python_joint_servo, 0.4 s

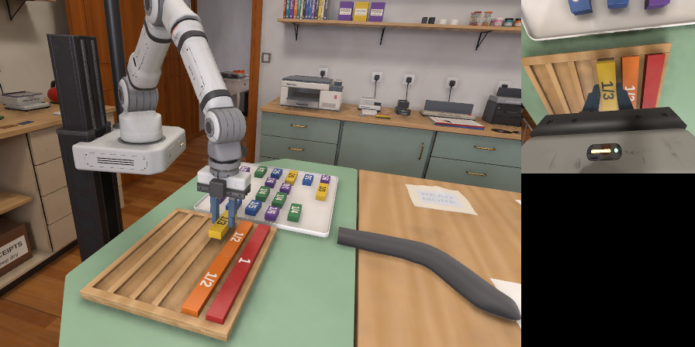R joints 50 44 91 0 45 53, 439 -455 913, 0 0 -100, 98 -22 0, 29. Torso joints 544. Base. Camera 547 -1098 1295, -4 93 -37, 100 6 6
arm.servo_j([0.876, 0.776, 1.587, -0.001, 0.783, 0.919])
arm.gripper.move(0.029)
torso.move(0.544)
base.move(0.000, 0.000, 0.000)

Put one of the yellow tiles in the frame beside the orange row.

arm.servo_j([0.874, 0.804, 1.597, -0.001, 0.746, 0.913])
arm.gripper.move(0.019)
